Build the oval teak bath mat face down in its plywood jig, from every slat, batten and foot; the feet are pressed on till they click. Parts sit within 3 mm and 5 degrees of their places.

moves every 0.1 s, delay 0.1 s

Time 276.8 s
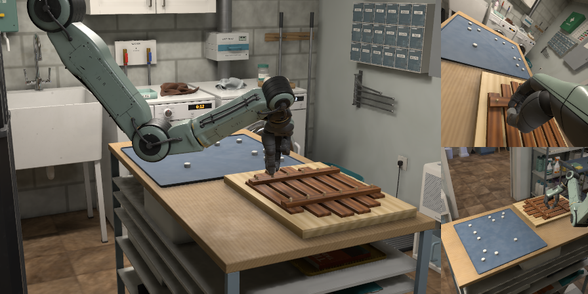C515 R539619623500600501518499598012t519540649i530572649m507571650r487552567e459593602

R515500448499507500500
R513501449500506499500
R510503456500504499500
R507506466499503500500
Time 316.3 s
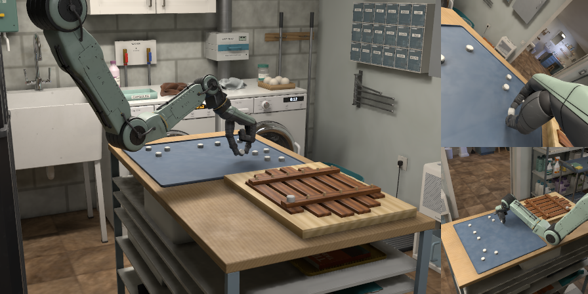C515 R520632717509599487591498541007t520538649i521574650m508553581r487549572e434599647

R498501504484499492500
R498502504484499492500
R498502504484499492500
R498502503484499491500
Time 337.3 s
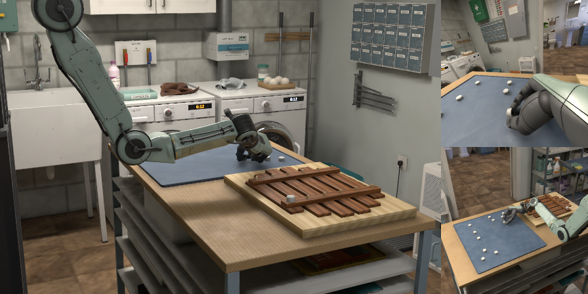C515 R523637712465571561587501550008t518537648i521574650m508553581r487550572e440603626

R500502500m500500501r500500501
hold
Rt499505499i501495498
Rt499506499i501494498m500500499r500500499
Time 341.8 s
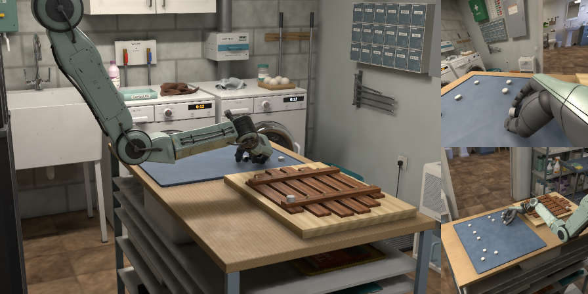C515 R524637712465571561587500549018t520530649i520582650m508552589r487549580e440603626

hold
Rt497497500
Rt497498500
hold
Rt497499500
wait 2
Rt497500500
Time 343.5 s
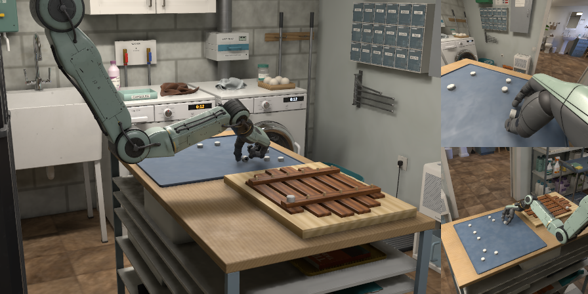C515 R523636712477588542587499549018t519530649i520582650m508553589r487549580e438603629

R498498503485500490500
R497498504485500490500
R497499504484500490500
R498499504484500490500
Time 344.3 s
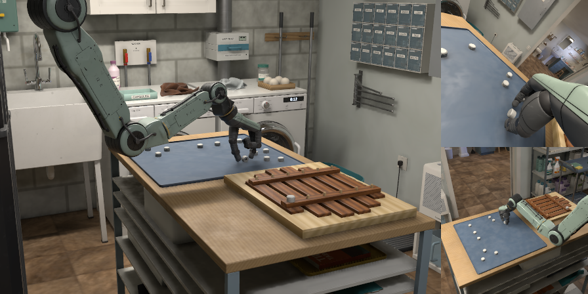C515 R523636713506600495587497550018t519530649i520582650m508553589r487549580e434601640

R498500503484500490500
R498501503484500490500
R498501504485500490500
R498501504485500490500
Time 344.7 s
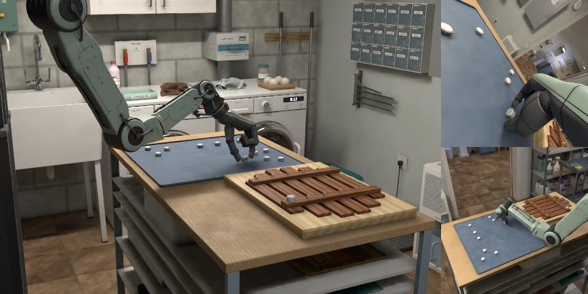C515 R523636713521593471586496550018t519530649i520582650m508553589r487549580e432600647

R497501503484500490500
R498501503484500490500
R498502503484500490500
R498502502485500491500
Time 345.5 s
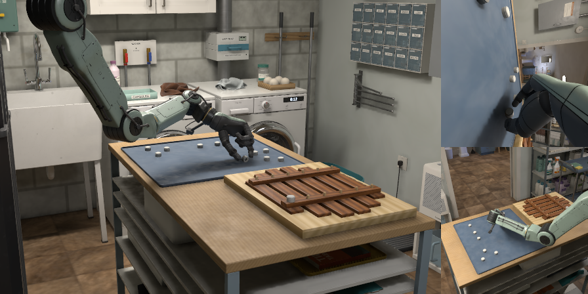C515 R522636714540570440586496552018t519530649i520582650m508553589r487549580e430596657

hold
R500502500
R501505499
R501505499
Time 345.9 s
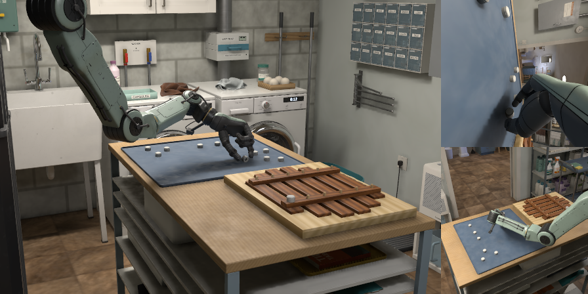C515 R522636714540570440586496552018t519530649i520582650m508553589r487549580e430596657

R500504500
R500502500500500499500
hold
R500500500500500500500
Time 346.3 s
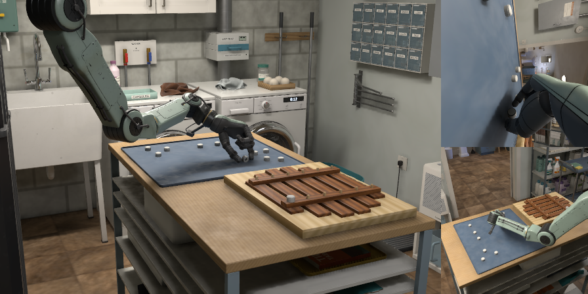C515 R522637714540569440586495552018t519530649i520582650m508553589r487549580e430596657

hold
Rt501501500
Rt501505500i500496500
Rt500506500i500495500
Ri500495500
Rt500505500i500495500
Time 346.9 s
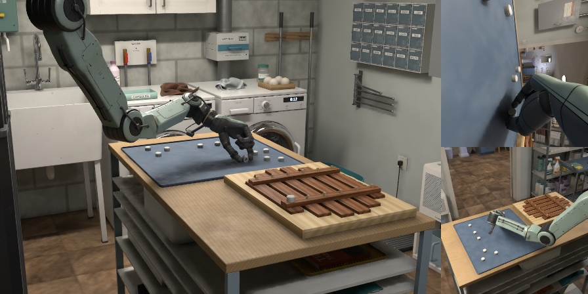C515 R522637714540569440586495552012t519535649i520578650m508553589r487549580e430596657

Rt501505500i501495500
Rt501505500i501495500
Rt501502499i501497499
Rt501506498i501493498m500500497r500500498
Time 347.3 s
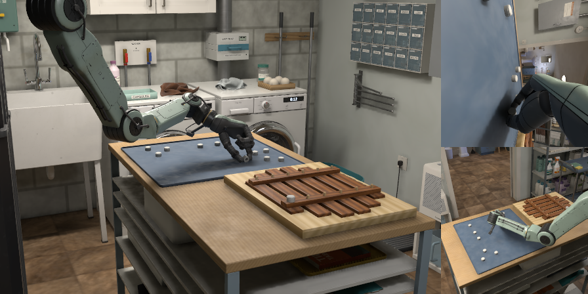C515 R522637714540569440586495552007t519538649i521575651m508553589r487549580e430596657

Rt501507497i501492497m500500496r500500496
Rt501509498
Rm500500496r500500496
R500498500m500500496r500500497
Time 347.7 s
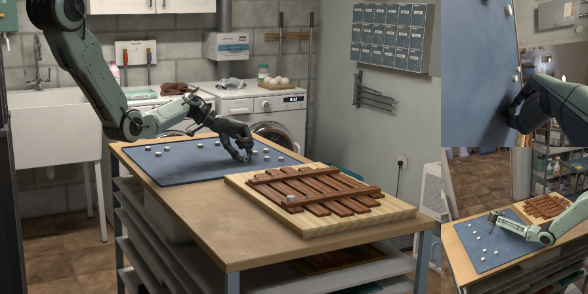C515 R522638714540570440586495552006t519538649i521574650m508553586r487549576e430596657

R500493499m500500496r500500497
R500487499502500501500m500500496r500501497
R501487498506500504500
R502492498511501507500m500500497r500501497
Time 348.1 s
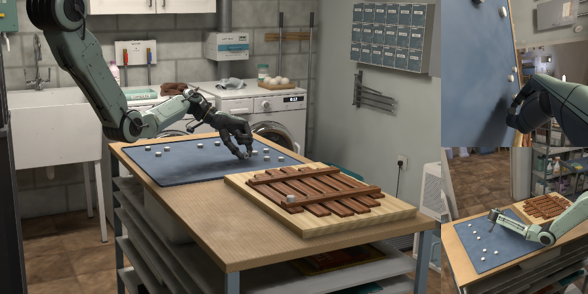C515 R522634714539572442586495552006t519539649i521574650m508553580r487549572e429596656

R502496497514501509500m500500497r500501497
R502497497515501510500
R502498497515501510500m500501497r500501498
R502498497515501510500
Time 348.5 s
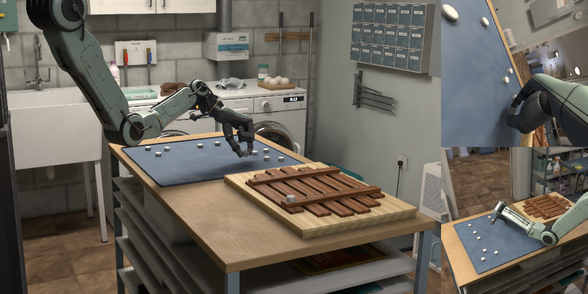C515 R523632713527587459587496549006t519539649i521574650m508553577r487551569e431598652

R502498496515501509500
R502498496516501509500
R502499496516501510500
R502500496515501509500
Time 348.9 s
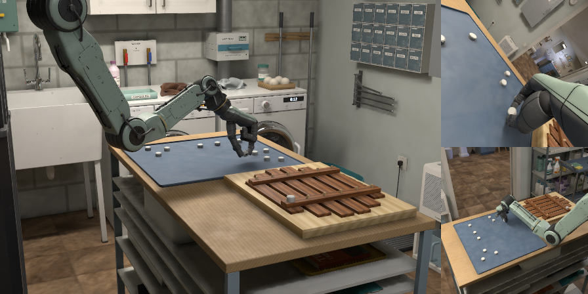C515 R523632713514597481588497547007t519539649i521574650m508554575r487551568e433599646

R502500497515501509500
R502499497516501509500
R502500496516501509500
R502501496516501509500
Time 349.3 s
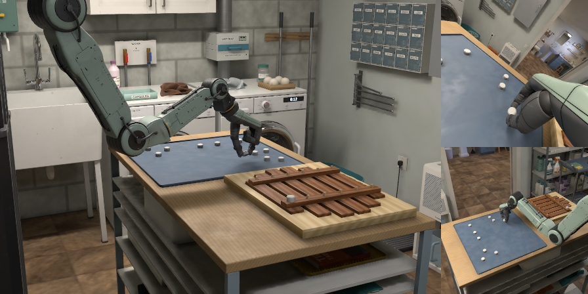C515 R523632713500600505589498546007t519539649i521574650m508554575r487551568e435601640

R502501496516501509500
R502501496516501509500
R502502497516501508500
R502503497516501508500
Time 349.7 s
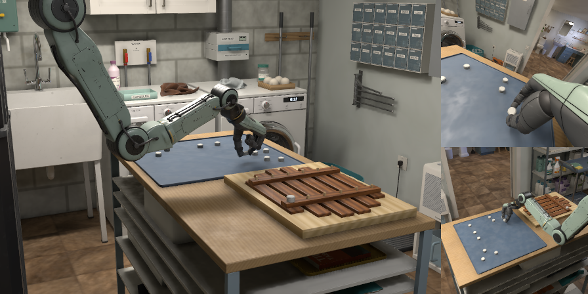C515 R523632712487595529590499544007t519539649i521574650m508554575r487551568e436603634

R502504496515501508500
R502505496514500507500
R501507498510500505500
R500508499
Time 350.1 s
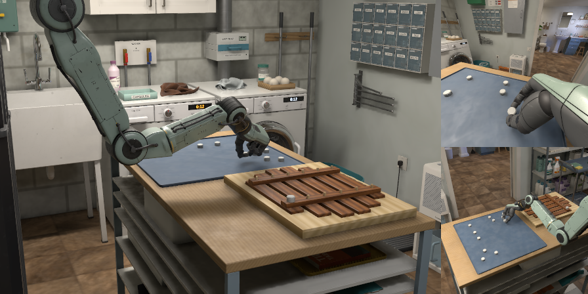C515 R524634712477584549590499543007t519539649i521574650m508554575r487551568e436604629

R500508500
R500506500
R500504500
hold
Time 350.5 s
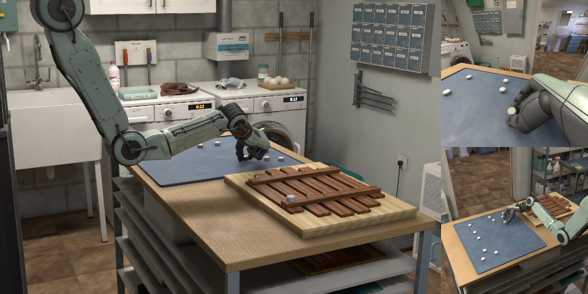C515 R524637712476583551590500543007t519539649i521574650m508554575r487551568e436604628

hold
Rt501507498i501493499r500501500
Rt500503499i500497499
Rt500499500i500500499r500499500
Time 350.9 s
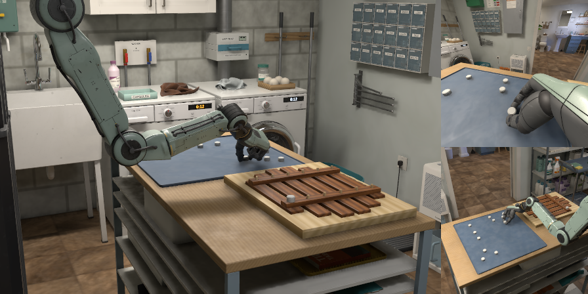C515 R524637711476583551590500543007t520539649i521575650m508554575r487552568e436604628

Ri500500499r500499500
Rt500499500i500501500
Rt500499500
Rt500498500i500502500
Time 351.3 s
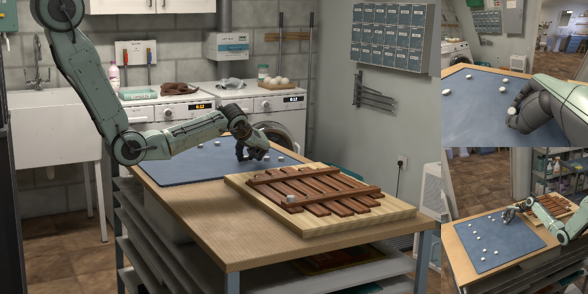C515 R524637711476583551590500543009t520537649i521576650m508554575r487551568e436604628

Rt500492500i500506500m500500502r500500502
Rt499491500i499506500r500499506
Rt499492500i499504501m500498509r500499506
Rt499495500i499500500m500498509r500499507
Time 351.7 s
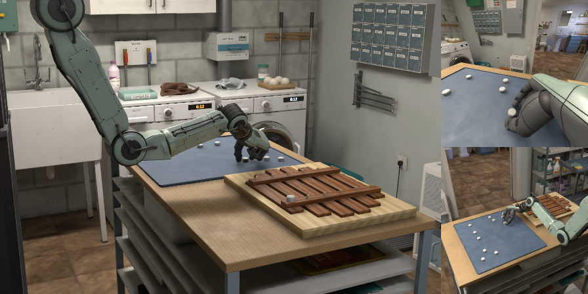C515 R524637711476583551590500543019t520530649i520582650m508554577r487550572e436604628

Ri500499500m500499509r500499506
Rm500500506r500499505
Rm500500503
Rt499500500m500500502
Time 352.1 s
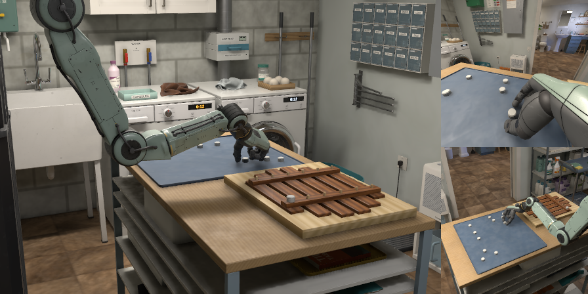C515 R524637711476583551590500543020t519528649i520582650m508552588r487549579e436604628

hold
Rt500501500
R500494500t500502500
R499485500
R499481501497500498500t500502500
R499484502491500496500
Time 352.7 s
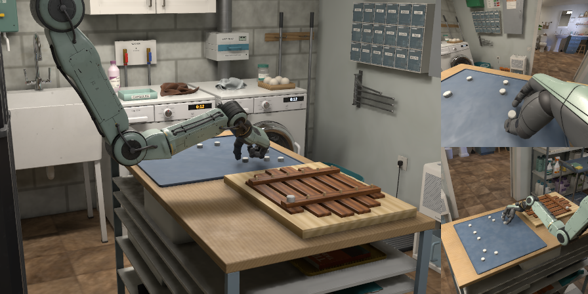C515 R524634711476583551590499543019t520529649i520582650m508552589r487549579e436604628

R499486503487500494500
R499487503486500493500
R499487502486500494500
R499487502486500494500
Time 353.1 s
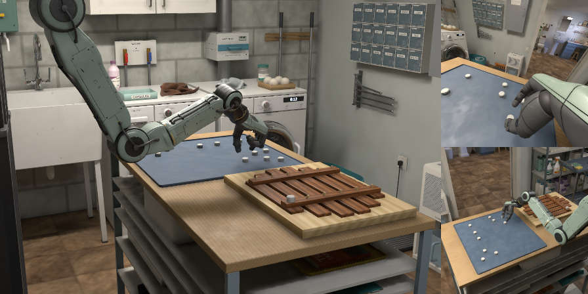C515 R524628712484592536590499543018t520530649i520582650m508552589r487549579e437603632

R499487502486500493500
R499486503486500493500
R499488503486500494500
R499488503486500494500
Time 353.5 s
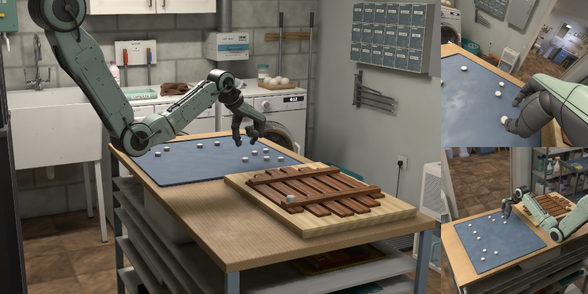C515 R523622712494599515591499543018t520530649i520582650m508552589r487549579e439600639

R499491502490500495500
hold
R500500500499500500500
hold
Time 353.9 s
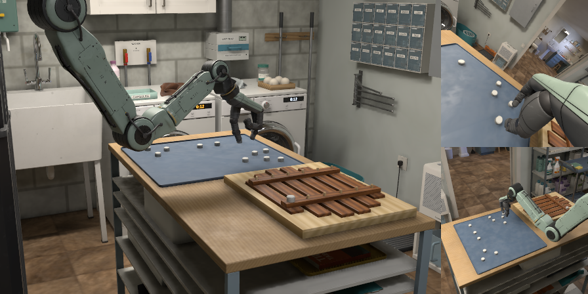C515 R524618712500600501591499542018t520530649i520582650m508552589r487549579e439598644

R500500500
Rt500498501i500503501m499501502
Rt500489502i500514502m499502516
Rt500473502i505529502m498514540
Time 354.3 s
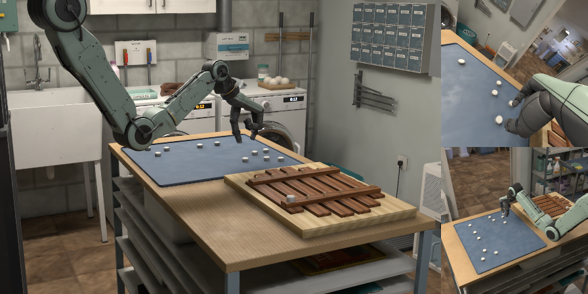C515 R524619712500600501591500542020t519529649i520584651m508552590r487549579e439598644

Rt500465500i509535499m498548555
Rt500468497i507527497m501571542
Ri506515497m502556519
Rm502530502
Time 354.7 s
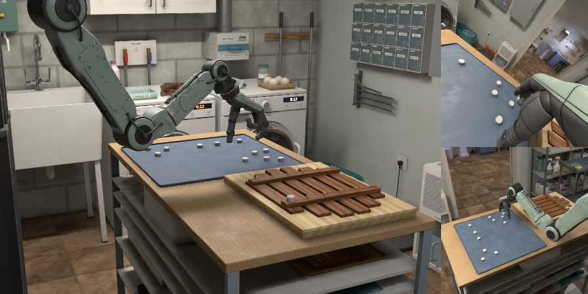C515 R524619712500600501591500542105t519492649i528622650m507609650r487549579e439598644

Rm501509499
Rt500503501i501500500m500501500
R499504500t500508501i500497501m500495500
R499511500500501500500t500511501i500493501m500491500
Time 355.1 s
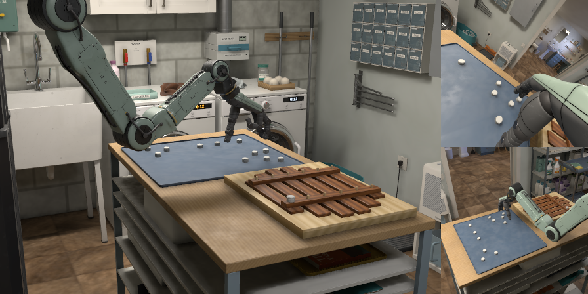C515 R524619712500600501591500542115t520489648i531624650m508624650r487549579e439598644

R499517500500502500500t500511500i500491500m500489500
R500520501500503500500t500510500i500491500m500489500
R500519501500503499500t500510500i500495498m500489500
R499516501500502499500t500511500i500495499m500489500
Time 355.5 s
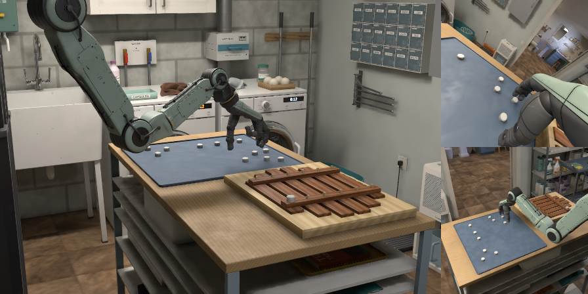C515 R523627712500600500592500539090t520503649i530612651m508611650r487549579e437599643

R499510500500501500500t500511500i500493500m500489500
Rt500511500i500490500m500489500
Rt500509500i500489500m500489500
Rt500509500i500490500m500489500
